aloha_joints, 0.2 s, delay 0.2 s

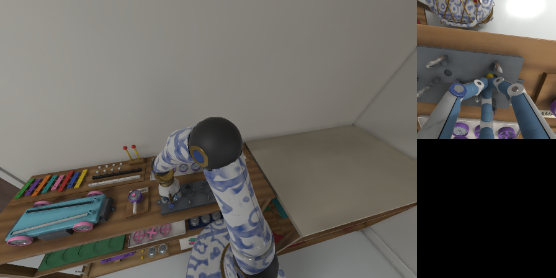R joints -27 22 11 121 -6 38 -24, 366 229 826, -1 0 -100, 40 91 -1, 0, tips 0 -5 147, 5 5 147, -7 5 147. Torso joints 453. Base. Camera 22 132 1485, 73 -17 -66, -22 -98 0
[-0.473, 0.387, 0.191, 2.107, -0.104, 0.667, -0.423, 0.00, 0.000, -0.005, 0.147, 0.005, 0.005, 0.147, -0.007, 0.005, 0.147, 0.453, 0.000, 0.000, 0.000]

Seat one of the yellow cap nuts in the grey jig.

[-0.472, 0.384, 0.192, 2.105, -0.104, 0.675, -0.423, 0.00, 0.000, -0.004, 0.145, 0.002, 0.002, 0.144, -0.003, 0.002, 0.144, 0.453, 0.000, 0.000, 0.000]
